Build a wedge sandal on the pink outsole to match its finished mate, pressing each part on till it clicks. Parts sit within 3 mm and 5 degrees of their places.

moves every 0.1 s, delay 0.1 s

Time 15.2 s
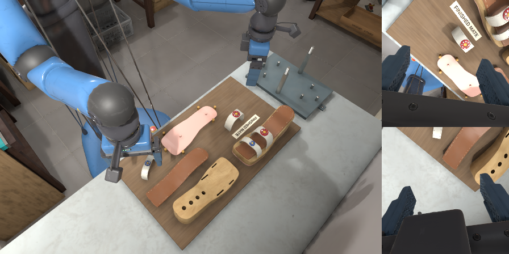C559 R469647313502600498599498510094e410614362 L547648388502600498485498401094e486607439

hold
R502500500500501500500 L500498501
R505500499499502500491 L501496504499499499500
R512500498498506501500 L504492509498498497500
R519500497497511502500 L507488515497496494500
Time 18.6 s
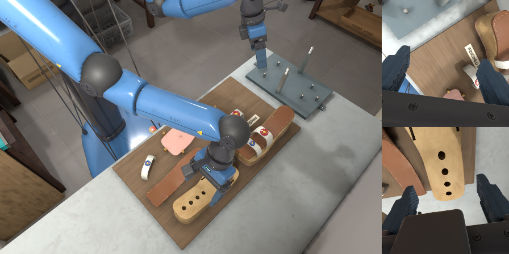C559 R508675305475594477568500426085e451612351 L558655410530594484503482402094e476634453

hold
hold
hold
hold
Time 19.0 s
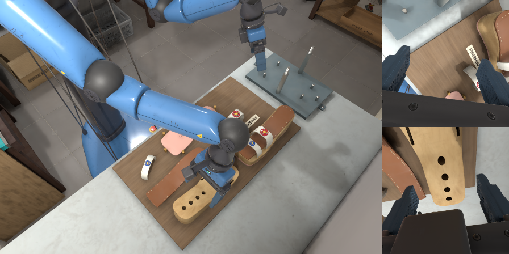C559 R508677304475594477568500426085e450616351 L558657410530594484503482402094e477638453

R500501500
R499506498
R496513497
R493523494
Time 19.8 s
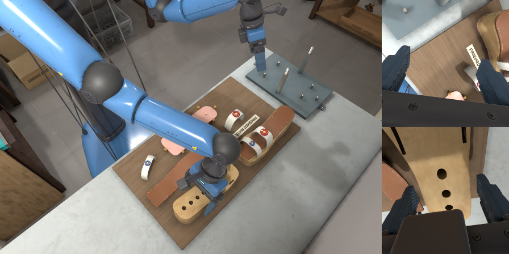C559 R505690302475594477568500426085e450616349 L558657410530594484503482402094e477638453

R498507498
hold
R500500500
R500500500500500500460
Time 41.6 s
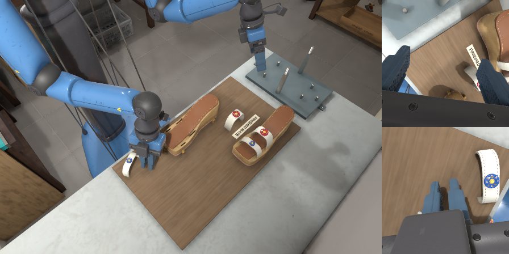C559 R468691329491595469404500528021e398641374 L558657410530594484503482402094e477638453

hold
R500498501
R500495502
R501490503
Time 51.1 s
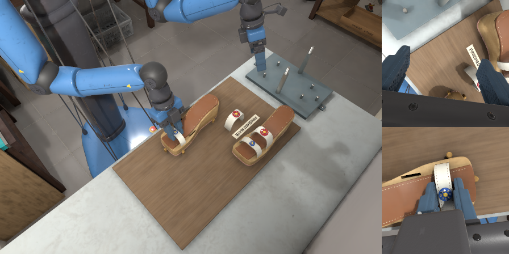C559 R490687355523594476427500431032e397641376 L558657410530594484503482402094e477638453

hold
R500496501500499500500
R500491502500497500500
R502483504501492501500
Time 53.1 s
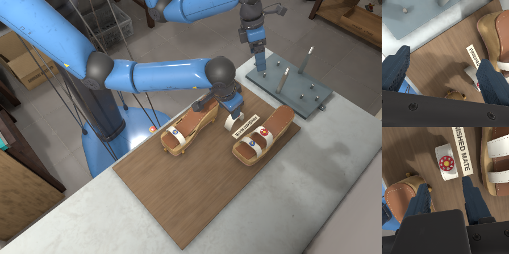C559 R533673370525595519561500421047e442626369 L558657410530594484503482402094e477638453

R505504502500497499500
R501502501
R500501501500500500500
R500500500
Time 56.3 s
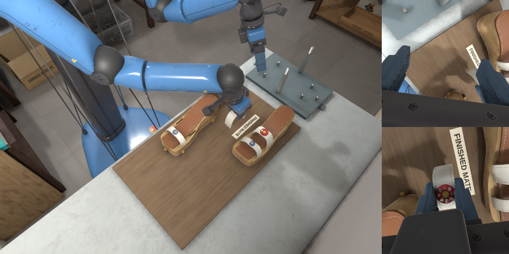C559 R541680374526594520561500421027e446624371 L558658410530594484503482402094e477638453

R488467497500524500500
R484472496500526501500
R479479495500527501500
R475485494500527500500
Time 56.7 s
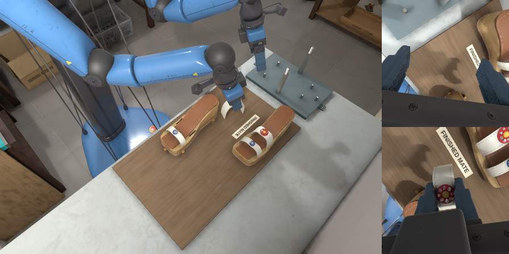C559 R536666372531594510529500404027e440628373 L558657410530594484503482402094e477638453

R472493493500527500500
R470500493500527501500
R469506493500527501500
R468510492500527500500
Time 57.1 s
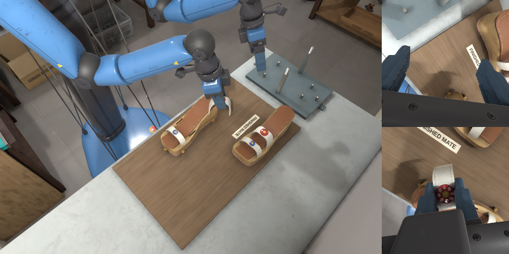C559 R526662370533594498493500400027e430633375 L558657410530594484503482402094e477638453

R467512492500526500500
R467513493500526500500
R468515493500524500500
R470517494500521500500
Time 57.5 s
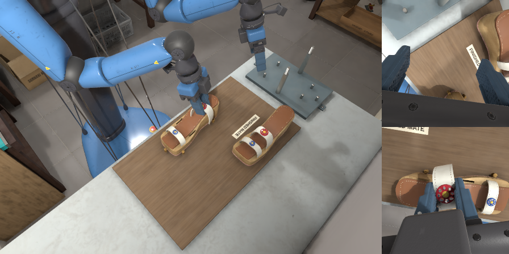C559 R510667366529594484449501414027e417638376 L558657410530594484503482402094e477638453

R476516496500516501500
R484513497500511501500
R491509498500507500500
R496506499
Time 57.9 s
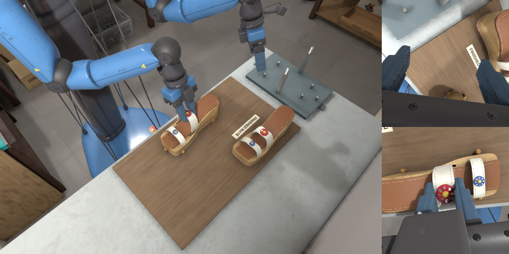C559 R500674364524595478431500428027e408639376 L558657410530594484503482402094e477638453

R499503500
hold
R500500500
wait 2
R500501500
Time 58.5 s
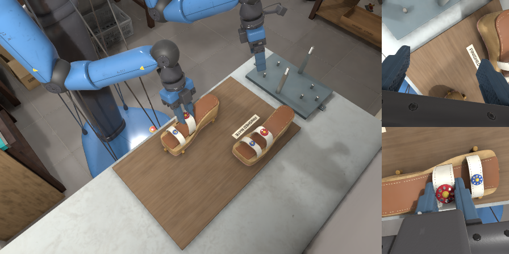C559 R498676364523595477428501431027e407640376 L558657410530594484503482402094e477638453

R500502500500501500500
R500504500
R500506501
R499507501
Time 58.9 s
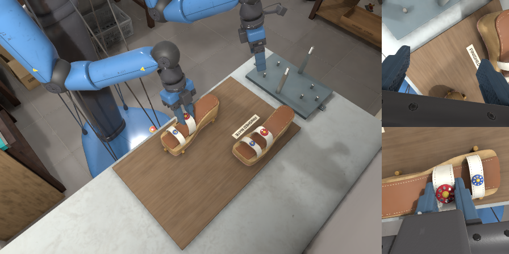C559 R498677364523595476427500432027e407640376 L558657410530594484503482402094e477638453

R500506500
hold
hold
hold
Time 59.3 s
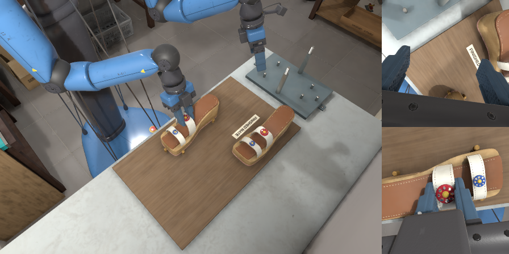C559 R498680364523595477427501432027e407640376 L558657410530594484503482402094e477638453

R499504500
R499507500
R500508500
R500508500
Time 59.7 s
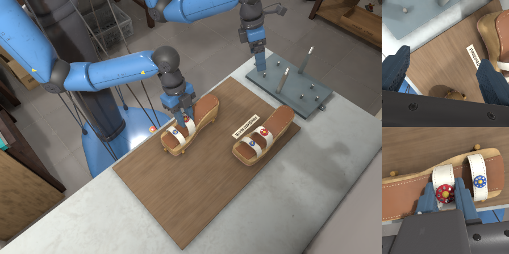C559 R498681364523595477427500432027e406640376 L558657410530594484503482402094e477638453

R500508500
R500510500
R500511500
hold
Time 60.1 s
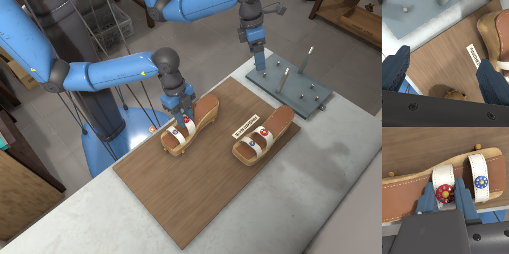C559 R498683364523594476427501432027e406640376 L558657410530594484503482402094e477638453

hold
R500505500
R500501500500500501513
R500500500
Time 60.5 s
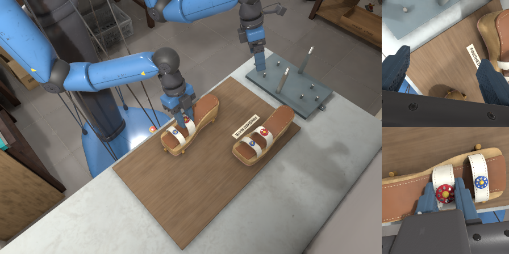C559 R498683364523594476427501432027e406640376 L558657410530594484503482402094e477638453

hold
hold
R499498500
R499494500
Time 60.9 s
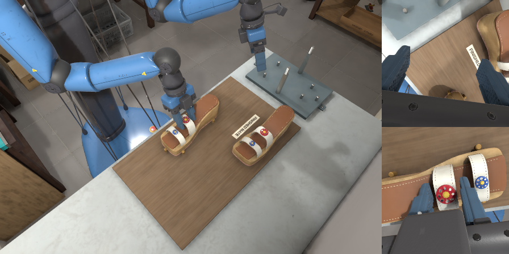C559 R498683364522595476427500432040e406640376 L558657410530594484503482402094e477638453

R499489501
R497480502502499499500
R494470503504499498540
R491462503506499497540
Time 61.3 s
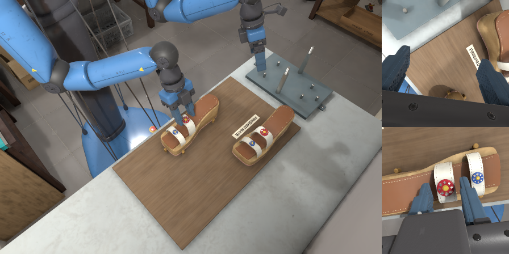C559 R498678365523595478427501431040e406640376 L558657410530594484503482402094e477638453

R488458503508499496540
R488461503510498495540
R489468502510498495540
R492478501507499496537
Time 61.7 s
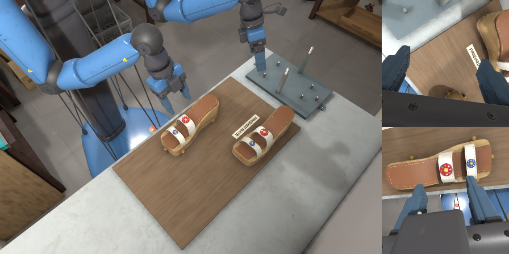C559 R492659366531595491430516431065e404640376 L558657410530594484503482402094e477638453

R496487501504500498500
R498495501502500499500
R500499500501500500500
R500500500
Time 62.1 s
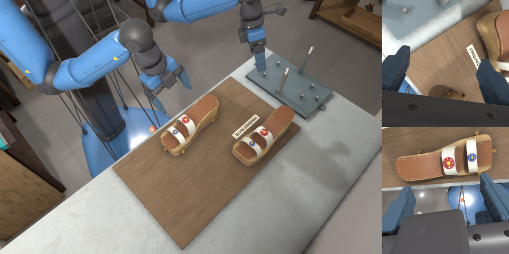C559 R491654366534594497431522431094e403640375 L558657410530594484503482402094e477638453

hold
hold
hold
hold
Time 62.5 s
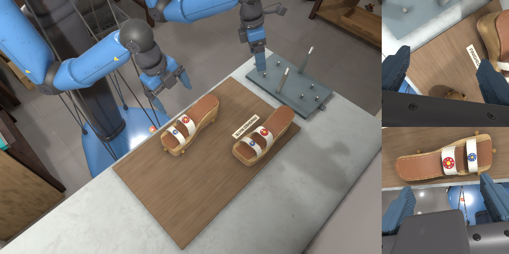C559 R491654366533594497431522431094e403640375 L558657410530594484503482402094e477638453

hold
hold
hold
hold
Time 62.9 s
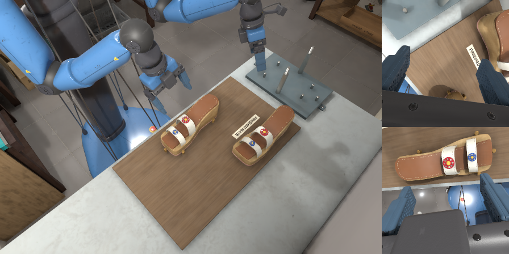C559 R491654366533594497431522431094e403640375 L558657410530594484503482402094e477638453

done
